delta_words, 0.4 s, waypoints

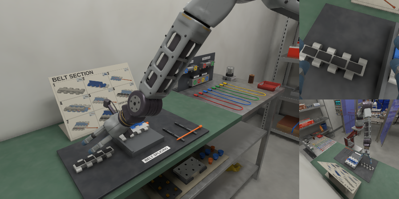R -184 390 585, -65 66 37, 49 0 87, 123, tips 18 -70 147, 18 69 147, -18 70 146, -18 -70 146. Base. Camera 490, -1 39 92, 100 3 0

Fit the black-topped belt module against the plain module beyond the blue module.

R left 17 down 34 near 21 cw 8 tipright 1 open 1t500499500i500500500m500500500r500500500
